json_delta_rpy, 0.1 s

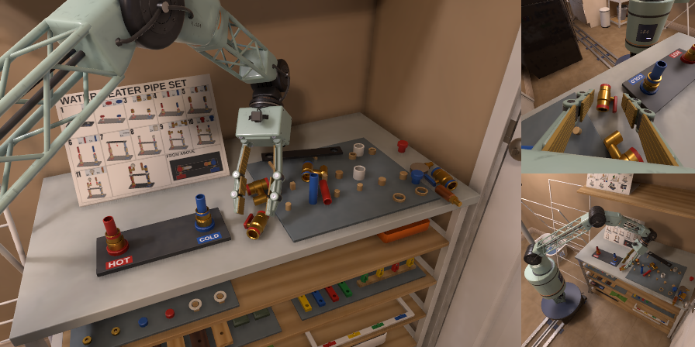R 781 -176 54, -71 -15 -69, -5 99 -16, 70. Base. Camera 137 -496 623, 75 35 -55, 40 -92 -4

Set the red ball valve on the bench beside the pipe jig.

{"arm": {"position": {"x": -3.4, "y": -1.1, "z": -3.3}, "rotation": {"roll": 0.2, "pitch": 0.0, "yaw": 0.0}}}
